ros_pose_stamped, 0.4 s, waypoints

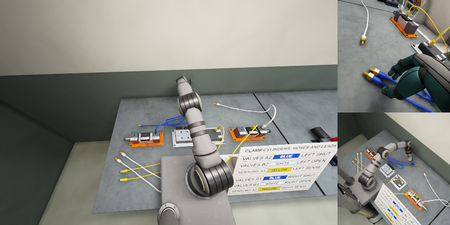R 564 -80 896, 28 -24 -93, -79 -61 -8, 24, tips 12 21 105, 20 58 105, 6 58 105. Base. Camera 13 155 1543, 59 -3 -81, -6 -100 0
pose: {position: {x: 0.5643, y: -0.0797, z: 0.8958}, orientation: {x: 0.878, y: -0.440, z: 0.182, w: 0.048}}
gripper: {position: 0.0242}
thumb: {thumb_x: 0.0124, thumb_y: 0.0211, thumb_z: 0.1046}
index: {index_x: 0.0197, index_y: 0.0577, index_z: 0.1050}
middle: {middle_x: 0.0057, middle_y: 0.0581, middle_z: 0.1049}
base: {forward: 0.0000, left: 0.0000, turn_left: 0.000}

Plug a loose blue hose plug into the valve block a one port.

pose: {position: {x: 0.5602, y: -0.0884, z: 0.8680}, orientation: {x: 0.878, y: -0.439, z: 0.184, w: 0.056}}
thumb: {thumb_x: 0.0137, thumb_y: 0.0194, thumb_z: 0.1046}
index: {index_x: 0.0196, index_y: 0.0569, index_z: 0.1049}
base: {forward: 0.0002, left: 0.0000, turn_left: 0.000}
